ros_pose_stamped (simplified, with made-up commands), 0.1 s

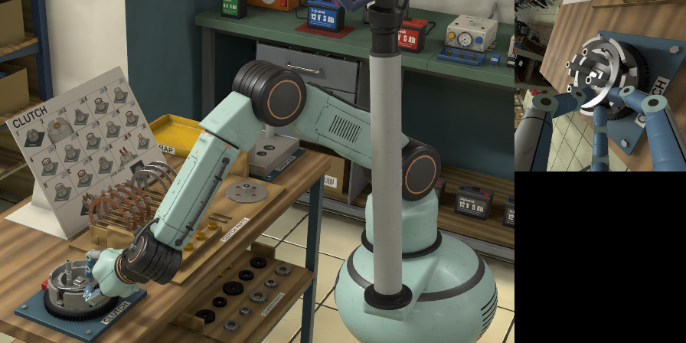R 433 421 88, 75 -26 -61, -61 10 -79, 19, tips 0 -17 146, 15 10 146, -15 9 146. Base. Camera -480 1501 1049, 41 -79 -46, -88 -48 3
pose: {position: {x: 0.4331, y: 0.4208, z: 0.0879}, orientation: {x: -0.558, y: 0.702, z: -0.373, w: 0.238}}
gripper: {position: 0.0192}
thumb: {thumb_x: 0.0000, thumb_y: -0.0175, thumb_z: 0.1465}
index: {index_x: 0.0147, index_y: 0.0102, index_z: 0.1460}
middle: {middle_x: -0.0150, middle_y: 0.0089, middle_z: 0.1463}
base: {forward: 0.0000, left: 0.0000, turn_left: 0.000}

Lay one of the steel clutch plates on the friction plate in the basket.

pose: {position: {x: 0.4358, y: 0.4202, z: 0.0889}, orientation: {x: -0.559, y: 0.702, z: -0.373, w: 0.238}}
gripper: {position: 0.0190}
thumb: {thumb_x: 0.0000, thumb_y: -0.0176, thumb_z: 0.1465}
index: {index_x: 0.0155, index_y: 0.0090, index_z: 0.1464}
middle: {middle_x: -0.0151, middle_y: 0.0091, middle_z: 0.1463}
base: {forward: -0.0001, left: -0.0002, turn_left: 0.000}
